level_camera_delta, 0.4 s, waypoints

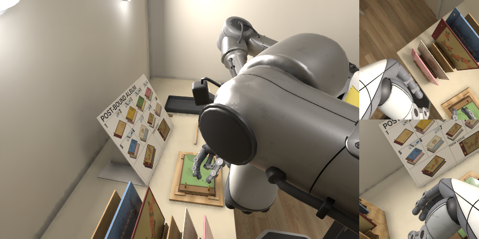R 87 476 470, -44 58 -68, -65 32 69, 28, tips 14 25 134, 26 71 136, 6 68 136, -11 43 71. L 104 286 283, 9 64 76, 7 -76 64, 10, tips 15 -31 134, 17 -69 135, 7 -47 80, -11 -43 71. Base. Camera 1411, 2 52 86, 100 -4 0

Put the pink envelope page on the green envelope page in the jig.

R508519410485466515492t501507500i500496499m500498499r500500500 L500500499500500500501t500500500i500499500m500500500r500500500 B500500500
